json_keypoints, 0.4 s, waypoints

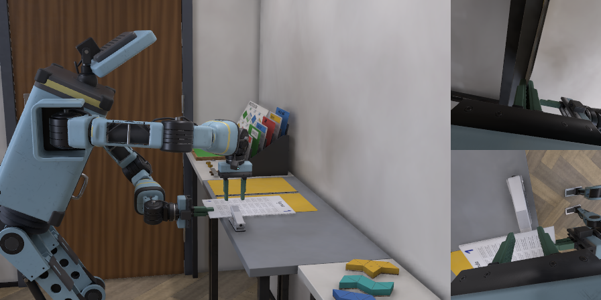R 593 -140 88, -1 0 -100, -100 -1 1, 46. L 525 -35 3, 100 1 -3, 3 -1 100, 3. Base. Camera 246 -1896 641, 17 96 -21, 98 -17 1
{"right": {"points": [594.8, -139.5, 208.0, 626.5, -139.7, 87.6, 560.1, -140.2, 88.4]}, "left": {"points": [404.8, -36.1, 7.5, 525.1, -34.8, 14.9, 524.3, -34.6, -8.0]}, "base": [0.0, 0.0, 0.000]}

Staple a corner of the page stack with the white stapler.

{"right": {"points": [594.9, -139.8, 207.8, 606.7, -140.3, 87.7, 580.2, -140.5, 88.0]}, "left": {"points": [404.9, -36.1, 13.1, 525.3, -34.8, 18.6, 524.0, -34.7, -5.2]}, "base": [0.0, -0.1, 0.000]}
